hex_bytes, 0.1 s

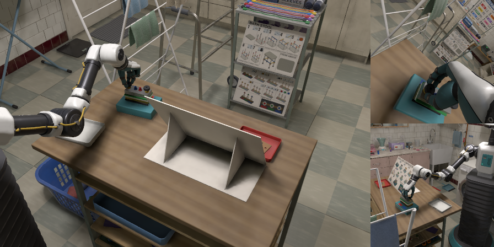R -248 865 1278, -1 100 -1, 38 1 92, 18, tips 14 30 124, 24 64 125, 6 64 124, -10 40 59, -22 40 53. Base. Camera 993, 0 65 76, 100 1 0

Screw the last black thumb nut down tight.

8037FB8047FE804AB2F6E800800800800800800800800800800800800800800800800800800
